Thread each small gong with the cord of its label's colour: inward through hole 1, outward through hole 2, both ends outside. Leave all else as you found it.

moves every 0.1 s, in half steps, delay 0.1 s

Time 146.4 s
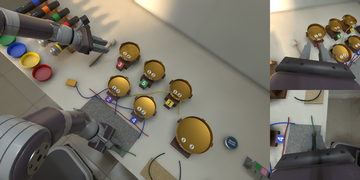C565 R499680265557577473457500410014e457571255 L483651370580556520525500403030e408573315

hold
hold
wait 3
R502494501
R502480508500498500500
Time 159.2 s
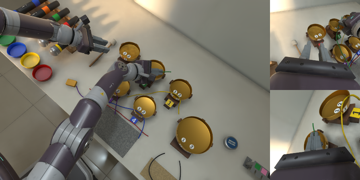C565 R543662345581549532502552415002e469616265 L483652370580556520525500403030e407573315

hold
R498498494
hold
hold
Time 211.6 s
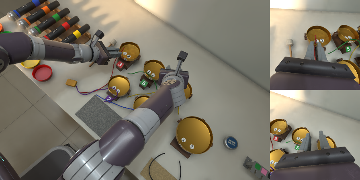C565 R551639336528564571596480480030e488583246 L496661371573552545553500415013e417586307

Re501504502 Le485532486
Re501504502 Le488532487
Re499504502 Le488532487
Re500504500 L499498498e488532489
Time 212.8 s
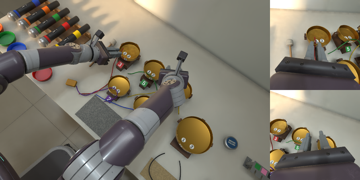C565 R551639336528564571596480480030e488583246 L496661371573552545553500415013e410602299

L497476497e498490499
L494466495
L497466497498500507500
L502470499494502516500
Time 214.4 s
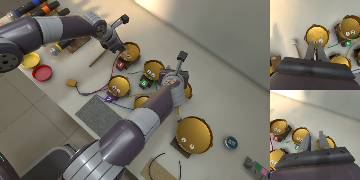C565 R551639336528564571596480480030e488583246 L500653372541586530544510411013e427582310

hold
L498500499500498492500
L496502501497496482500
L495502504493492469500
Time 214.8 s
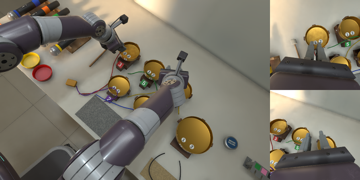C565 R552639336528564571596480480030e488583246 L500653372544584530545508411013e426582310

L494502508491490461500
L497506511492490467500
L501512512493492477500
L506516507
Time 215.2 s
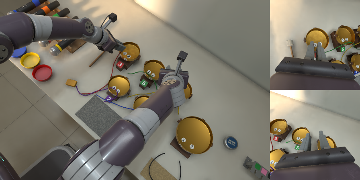C565 R551639336528564571596480480030e488583246 L500655374562573529552490415013e422580313

L507516504499500496500
L507512502
L504506501
hold
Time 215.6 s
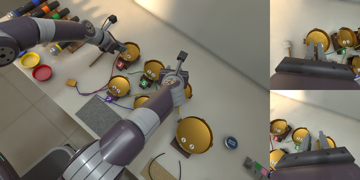C565 R551639337528564571596480480030e488583246 L502658375563572528551488415013e422584314

L499498498502500499487
hold
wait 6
L497498497
hold
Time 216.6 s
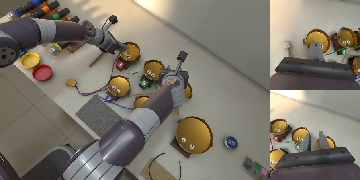C565 R551639336528564571596480480030e488583246 L502659375563572529551489415002e423584314

hold
L502498499500502500500
L511496503502506499500
L523492506502510501500
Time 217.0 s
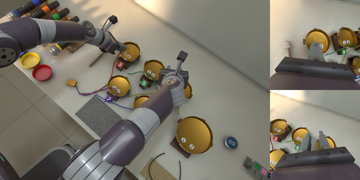C565 R551639336528564571596480480030e488583246 L502659375563572528551489415002e423585314

L529492508505514503500
L535490506511516503500
L538490503515514502500
L539490499521510502500
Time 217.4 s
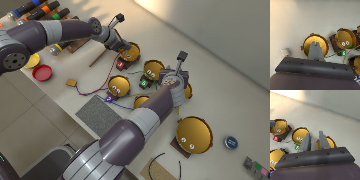C565 R551639337529564571596480480030e488583246 L509657377564572525542494410002e425592315

L538492495526508503500
L538494493528506504500
L535494492528506504500
L531494491524506505500
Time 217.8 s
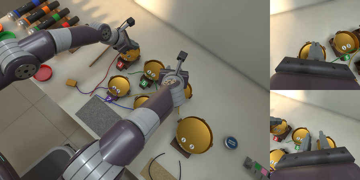C565 R551639336529564571596480480030e488583246 L518656377564569533536511407002e430599312

L522498491520506505500
L505506490508504506500
L487512491496504509500
L474514491491504511500
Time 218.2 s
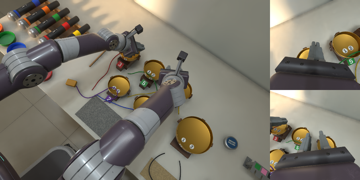C565 R552639336528564571596480480030e488583246 L523657375563567540532525408002e433604310

L471514492488504510500
L475510493490504507500
L483506492493502504500
L490502495
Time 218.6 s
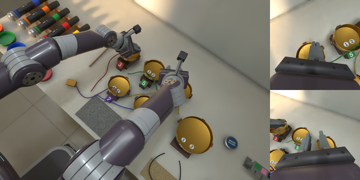C565 R551639336528564571596480480030e488583246 L518660374559574533527521406002e432604311

L493500496498500501511
L495498497
hold
hold
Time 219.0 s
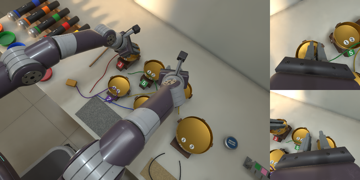C565 R551639336528564571596480480030e488583246 L517660374558575532527519406013e432604312

hold
L494492495
L492486494
L483478492499498502500
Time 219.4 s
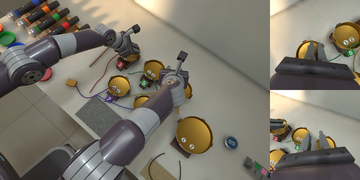C565 R552639336528564571596480480030e488583246 L517660374558575531527519406013e432603311

L472474491495494506500
L456476492490486509500
L443480492487482512500
L441484490485480513500
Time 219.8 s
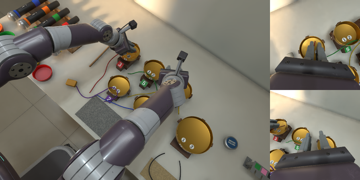C565 R551639336528564571596480480030e488583246 L511655373552579532533516407013e430592311

L445488491485480513500
L458492493489484512500
L474494495494490508500
L486496496
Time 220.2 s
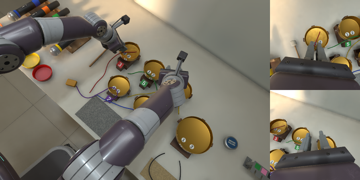C565 R551639336528564571596480480030e488583246 L501653372542586530543510410013e427583310

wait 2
L498498499
hold
L501504498501506502500
L504510499503514503500
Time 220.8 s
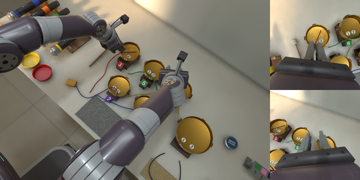C565 R551639336528564571596480480030e488583246 L500653372541586530544510411013e427582310

L508518500507524504500
L513524500510530505500
L513526502510528505500
L513524502509520502500
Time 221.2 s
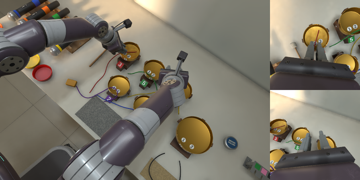C565 R551639336529564571596480480030e488583246 L503658372542586527526517405013e428590312

L509520502504510501500
L504514501502504499500
L504508501
L502504501
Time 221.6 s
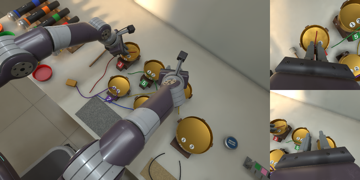C565 R552639336528564571596480480030e488583246 L505662373544586526519520404013e429595312

L500502500500500500500
hold
hold
hold
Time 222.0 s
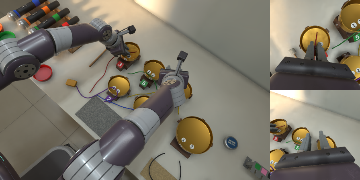C565 R551639336528564571596480480030e488583246 L505663373544586527519520404013e430597313

L497498497500500500487
hold
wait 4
L499492496501504498500
L505484494503510495500
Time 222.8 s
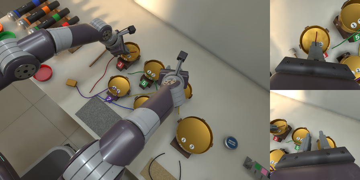C565 R551639336528564571596480480030e488583246 L505663373544586526519520404003e430598313

L512476492504516491500
L519472492506522486500
L527478492508522485500
L535482490508520485500
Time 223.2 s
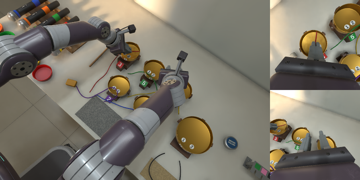C565 R551639336528564571596480480030e488583246 L508659372552582524509522403003e429594313

L538490487506518486500
L535494490507516488500
L523500493505514490500
L507504496504512493500
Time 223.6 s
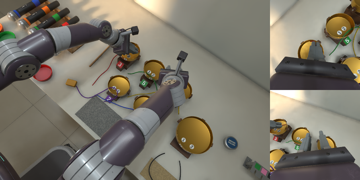C565 R552639336528564571596480480030e488583246 L517657370563575520497528404003e430601313

L491510498501508496500
L481512499498504499500
L483510499
L489508497
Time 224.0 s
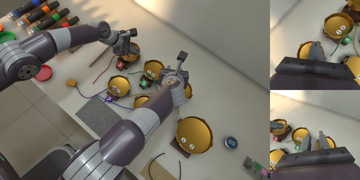C565 R551639336528564571596480480030e488583246 L516659371566573517493528404003e429601314

hold
L497498497500500500511
L497496497
hold
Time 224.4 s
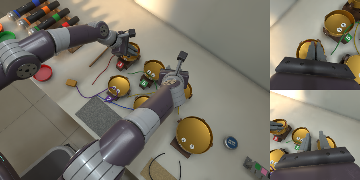C565 R552639336528564571596480480030e488583246 L515661371566573516493528404014e428601315

L494498500506498505500
L490500501513494509500
L484500503523488514500
L482502503530486523500
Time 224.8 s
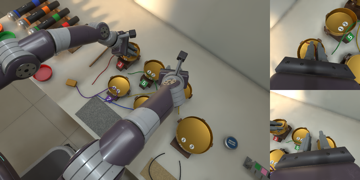C565 R551639337528564571596480480030e488583246 L515661371563575521494532405014e429598314

L486500502533486526500
L494500500535484525500
L499502496535484525500
L501502496533484526500
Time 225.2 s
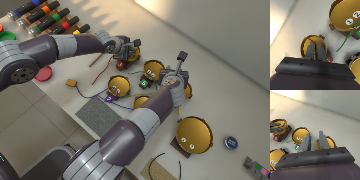C565 R551639336528564571596480480030e488583246 L512661372547577544496552415014e433593307

L501500498525486522500
L499500498517490514487
L498500499510494507500
hold
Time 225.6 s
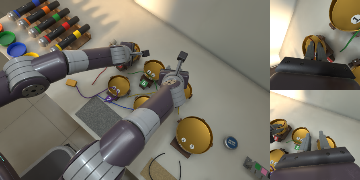C565 R552639336528564571596480480030e488583246 L513662372530573562494566425003e439601301

hold
hold
hold
L497494497496504493500
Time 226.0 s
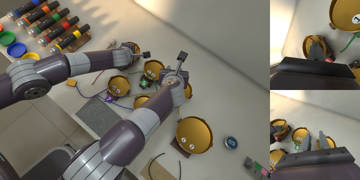C565 R552639336528564571596480480030e488583246 L513662372529572563494567426002e439601300

L494488493492510486500
L490482488483518476500
L487478485476524467500
L489478491479520471500
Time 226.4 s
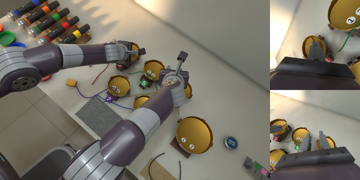C565 R552639336528564572596480480030e488583246 L513660370544572553495561421002e435592302

L491482498486514479500
L494490500489512484500
L496490499491510484500
L496488499489510484500
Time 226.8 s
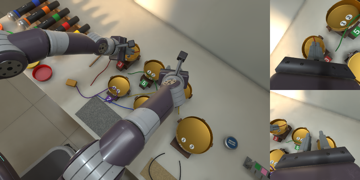C565 R552639336528564571596480480030e488583246 L511657370560569540495553415002e429584307

L496488499483516478500
L494484500476526467500e465530537
L494478502477526465500
L497480503482520474500
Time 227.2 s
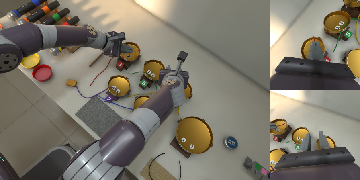C565 R551639336528564571596480480030e488583246 L510654370578559519492541409002e422588314

L498492499490512486500
L497496497
hold
hold
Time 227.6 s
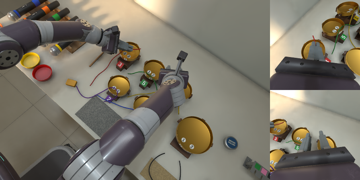C565 R551639336528564571596480480030e488583246 L510653371583555512489537408002e420591316

L499498498
L503500497499502498500
L509500495499504498500
L519502494501506498500
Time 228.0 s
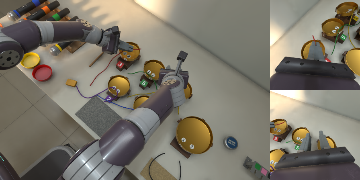C565 R551639336528564571596480480030e488583246 L510653370583555511488537408002e421591317

L529504493503508497500
L536504494505508496500
L536504496505510494500
L532506495505510494500
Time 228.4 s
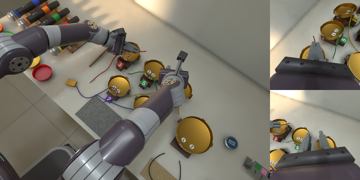C565 R551639336529564571596480480030e488583246 L517654369584553507483539410002e423598317

L524506495505510494500
L507506496502510493500
L489508497500510494500
L475510499498510492500
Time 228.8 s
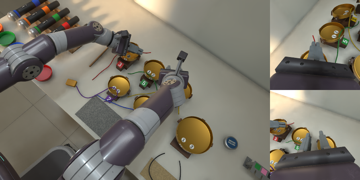C565 R552639336528564571596480480030e488583246 L521657369587550502478542412002e425611318

L469510501498510492500
L471512500498508494500
L479510498499506498500
L486508496498504499500
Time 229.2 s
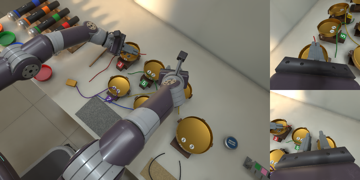C565 R551639336528564571596480480030e488583246 L516659370589546496474542413002e422615321

L493504496
hold
L496498495500500500511
L496498495
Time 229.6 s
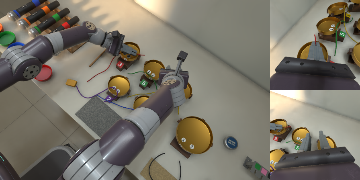C565 R551639337528564571596480480030e488583246 L515661370589546494473541413004e421617322

hold
hold
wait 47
L497498497504496505500
L497498497508490512500
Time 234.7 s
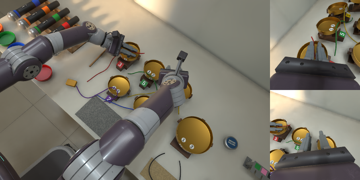C565 R551639337528564571596480480030e488583246 L515661370588546494473541413013e421615321

L494498495510482520500
L493500496515474529500
L491502498519468536500
L491504498518464541500
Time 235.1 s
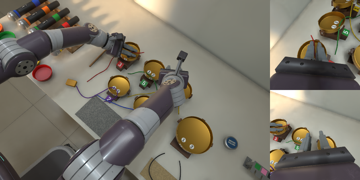C565 R551639336528564571596480480030e488583246 L515661370581558509478544413013e424603318

L492504500517466537500
L494504500517472530500
L496504499517472530500
L494504502517470530500
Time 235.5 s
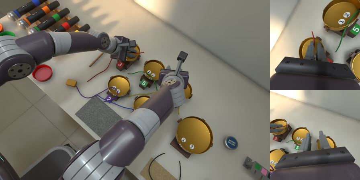C565 R551639336528564572596480480030e488583246 L514662370559573534486551415013e430592310

L495504506516472527500
L497502505512480519500
R498498499 L497502503507488510500
hold
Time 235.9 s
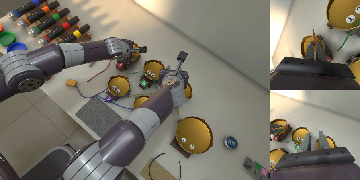C565 R552639336528564571596480480030e488583246 L513662371535578552491558419013e437600303

R496496499500498500500
R498498499
hold
hold
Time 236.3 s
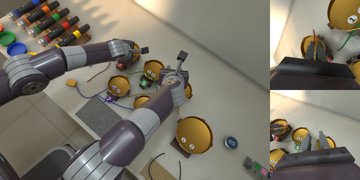C565 R551639336528564572596480481030e489583246 L513662371534578553492558419013e437600303

L496500499500498500487
hold
R497498497
hold
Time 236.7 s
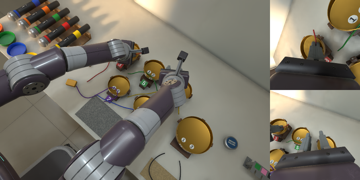C565 R552639337528564572596480481030e489583246 L513663371533578553492558419003e437601303

hold
hold
L498498499
hold
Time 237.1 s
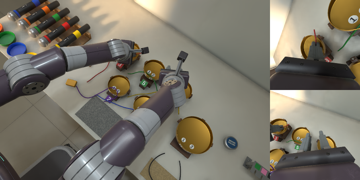C565 R551639336528564572596480481030e489583246 L513662371533578553493558419003e437601303

hold
L492492500503508503500
L486488502505518509500
L479482506509532516500
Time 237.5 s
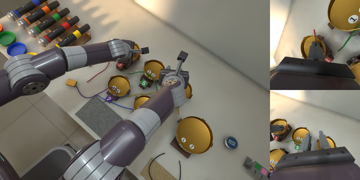C565 R552639336528564572596480481030e489583246 L513662372534578553490559420003e437600303

L476480509513546523500
L476480511517556528500
L477482513520562532500
L480482510522564531500
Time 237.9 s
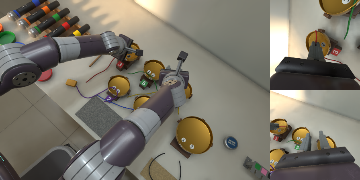C565 R551639336528564572596480481030e489583246 L509659374537579549456562434003e434592306

L486482508521562529500
L492484507521562527500
L495486506522562527500
L501490502524564526500
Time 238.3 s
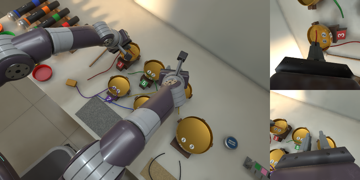C565 R551639336528564572596480481030e489583246 L506655376541580543421555474003e430589309

L506492498524562524500
L509492495526564524500
L510492491526566524500
L509492489527564521500
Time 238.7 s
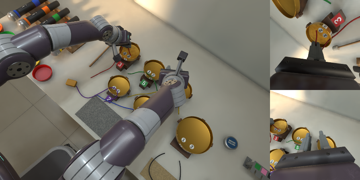C565 R551639336528564572596480481030e489583246 L507654377545581538411539524003e430591310

L506496486527560519500
L504496486518544513500
L503496489511528509500
L500498494506514505500
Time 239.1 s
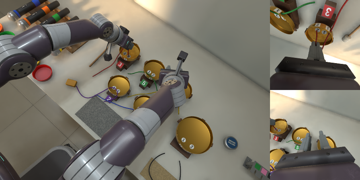C565 R551639336528564572596480481030e489583246 L510653374549581532427517566003e430593311

hold
hold
L493498498496498493500
L489498499487496485500
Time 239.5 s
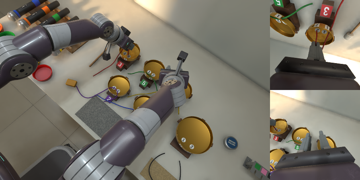C565 R551639336528564572596480481030e489583246 L510653374549582531430515569003e430593311

L485500500474494476500
L484502503466494470500
L484502503461494468500
L484502503464494469500
